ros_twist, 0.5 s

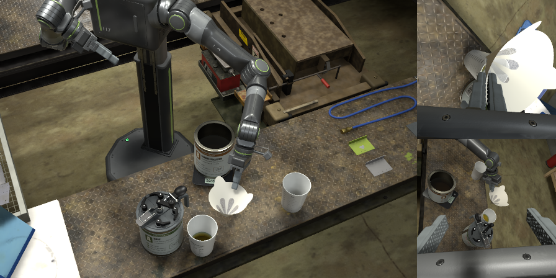R 532 183 770, -19 72 -67, 65 60 46, 110. L 520 612 288, 54 0 -84, 84 -5 54, 3. Camera 1581 859 1820, -61 -21 -76, -34 94 2

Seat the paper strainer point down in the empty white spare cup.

right_twist: {linear: {x: 0.000, y: 0.000, z: 0.000}, angular: {x: 0.00, y: 0.00, z: 0.00}}
right_gripper: {position: 0.110}
left_twist: {linear: {x: -0.159, y: 0.148, z: 0.023}, angular: {x: 0.00, y: 0.00, z: 0.12}}
left_gripper: {position: 0.003}
